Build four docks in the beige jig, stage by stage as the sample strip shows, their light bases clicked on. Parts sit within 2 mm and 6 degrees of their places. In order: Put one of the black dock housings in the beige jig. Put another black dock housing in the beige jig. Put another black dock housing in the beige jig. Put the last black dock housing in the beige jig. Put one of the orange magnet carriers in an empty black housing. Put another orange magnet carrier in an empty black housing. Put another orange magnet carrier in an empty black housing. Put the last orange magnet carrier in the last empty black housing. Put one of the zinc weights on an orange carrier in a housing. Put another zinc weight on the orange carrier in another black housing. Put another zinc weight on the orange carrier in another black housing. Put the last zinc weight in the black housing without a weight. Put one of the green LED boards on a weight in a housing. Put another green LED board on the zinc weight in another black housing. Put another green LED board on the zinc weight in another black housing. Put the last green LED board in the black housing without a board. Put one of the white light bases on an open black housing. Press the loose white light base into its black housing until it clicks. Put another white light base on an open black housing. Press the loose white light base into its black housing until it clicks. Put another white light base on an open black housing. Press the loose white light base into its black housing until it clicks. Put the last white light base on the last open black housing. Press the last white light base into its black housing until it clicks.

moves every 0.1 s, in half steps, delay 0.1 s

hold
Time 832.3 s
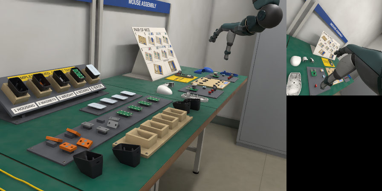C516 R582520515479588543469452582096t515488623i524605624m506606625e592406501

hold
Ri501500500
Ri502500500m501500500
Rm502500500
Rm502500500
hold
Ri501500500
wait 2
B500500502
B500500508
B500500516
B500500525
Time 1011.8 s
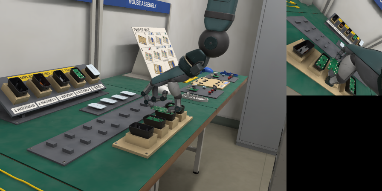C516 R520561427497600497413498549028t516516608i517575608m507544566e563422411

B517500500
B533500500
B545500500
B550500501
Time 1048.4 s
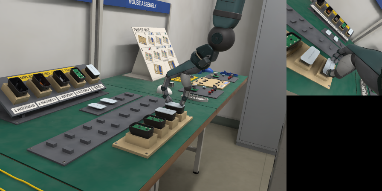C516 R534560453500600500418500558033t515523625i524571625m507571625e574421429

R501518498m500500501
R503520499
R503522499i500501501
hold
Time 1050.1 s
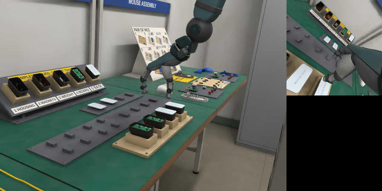C516 R516555458501600499415501553070t515504625i524589625m506590625e573421427

R396516522501494503500
R398520524501494503500
R398522524501494503500
R399522522501494503500
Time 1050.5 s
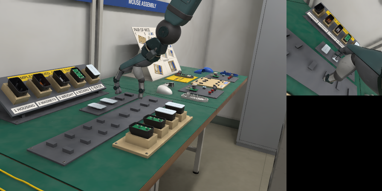C516 R494559463500600500413500549070t515504625i524589625m506590625e565432428

R405522521501496503500
R418520518501496503500
R438516514
R458510508501498503500
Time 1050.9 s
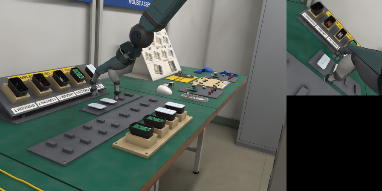C516 R475564467500600500411500546070t515504625i524589625m506590625e558447429

R477506506
hold
hold
hold
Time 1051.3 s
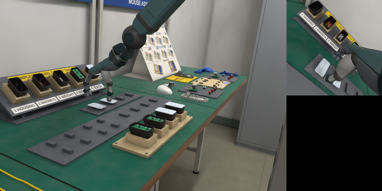C516 R470565468499600500411499546070t515504625i524589625m506590625e556453429

B496500500
B484500500
B470500500
B463500500
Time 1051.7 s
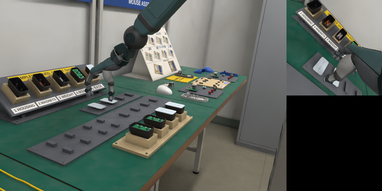C516 R472565471499600501411499546070t515504625i524589625m506590625e557452431

B468500500
R498500496 B483500500
hold
hold
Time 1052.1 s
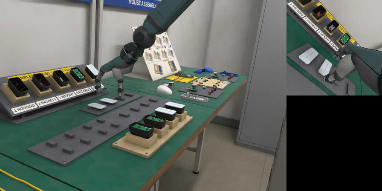C516 R478565482499600500411499546070t515504625i524589625m506590625e563452442

hold
hold
hold
hold
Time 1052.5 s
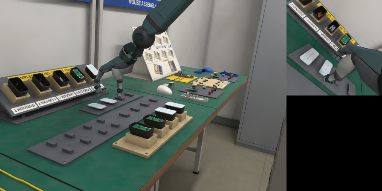C516 R478565481499600500411499546070t515504625i524589625m506590625e563452442

hold
hold
R501508498
R502518497
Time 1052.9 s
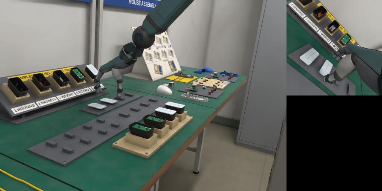C516 R478565481499600500411499546070t515504625i524589625m506590625e563452442

R501526498
R500526500
R501522498
R501514498
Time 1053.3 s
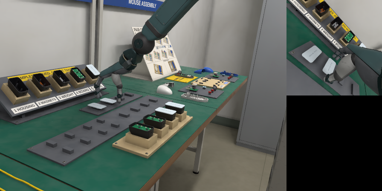C516 R478570481499600500411499546070t515504625i524589625m506590625e562456442

R500506500
hold
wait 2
Rt500504500i500495500m500495500
hold
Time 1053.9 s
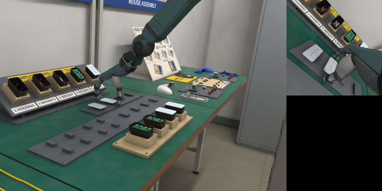C516 R478572481499600500411499546070t515504625i524589625m506590625e562458442

Rt500504500m500495500
Rt500504500i500495500m500495500
Rt500504500i500495500m500495500
Rt500504500i500495500m500495500
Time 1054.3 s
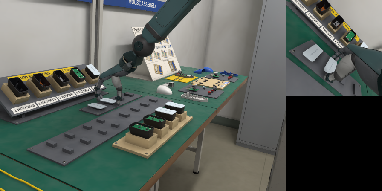C516 R478571481499600500411499546060t516508625i524584625m506584626e562458442

Rt500504500i500495500m500495500
Rt500501500i500499500m500499500
Rt500505500i500498500m500498500
Rt500507500m500498499
R500498500t500508500i500497500m500497499
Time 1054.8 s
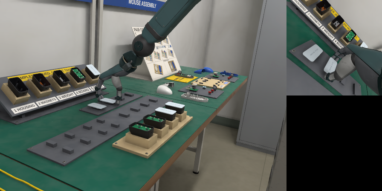C516 R478571481499600500411499546055t516510625i524580626m506580626e562458442

R500494500m500496499
R503486499
R503478499t500507499
R513466494
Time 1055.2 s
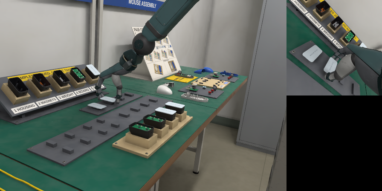C516 R478570481499600500411499546054t515511625i524580626m506580625e562456442

R530456487
R553450478
R576456469500502500500
R590466462
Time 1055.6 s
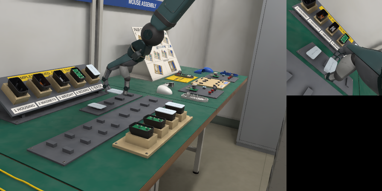C516 R486560477498600501411498546054t515511624i524580626m506580625e565444441

R597478459
R600486458
R601492457498502499500
R601496457
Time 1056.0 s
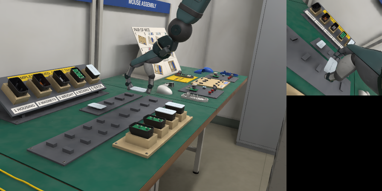C516 R507556468498600501412498547054t515511624i524580626m506580625e573428438

R601500457498502499500
R593500461
R581500468499502497500
R563502474
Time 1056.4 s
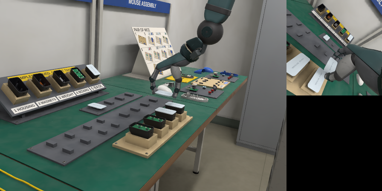C516 R528555460498600501413498549054t515511624i524580626m506580625e578420436

R544502481
R524500489
hold
hold
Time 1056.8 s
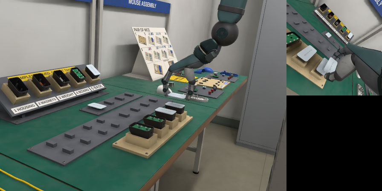C516 R536555456499600501413499549054t515511624i524580626m506580625e581417435

hold
hold
B501500500
B508500500
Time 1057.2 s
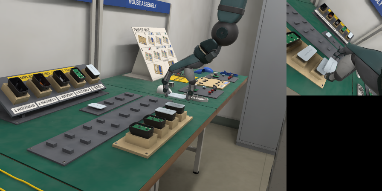C516 R536555456499600501413499549054t515511624i524580626m506580625e581417435

B522500500
B537500500
B549500500
Rt501507500i499496499 B555500501
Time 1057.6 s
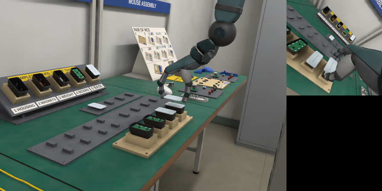C516 R530555446499600500413499549054t515511624i524580626m506580625e576417428

B557500501
B554500501
B546500500
B534500500
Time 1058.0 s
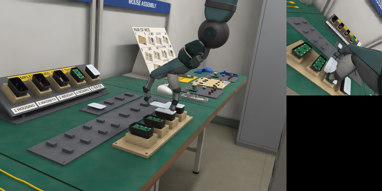C516 R519555425499600501413499549054t516510624i523579625m506580625e565417407

B518500500
R502500504499500502500
hold
hold
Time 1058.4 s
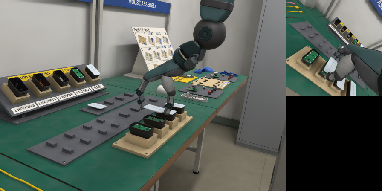C516 R516556420499600501413499549054t516510624i523579625m506579625e560417399

R498500496500500500500
R499500497
hold
hold
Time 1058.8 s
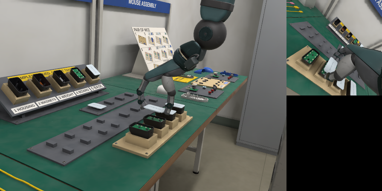C516 R516556420499600501413499549054t516510624i523579625m506579625e560417399

hold
R500510500
R501520503501498498500
R501526503
